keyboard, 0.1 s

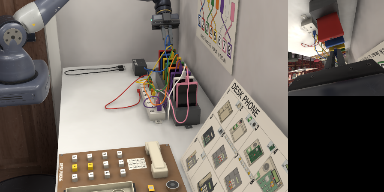R 94 542 1584, 11 71 -69, 99 -1 16, 11. Base. Camera 1535, 0 44 90, 100 1 0

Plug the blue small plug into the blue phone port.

> d1 f1 s2 x11
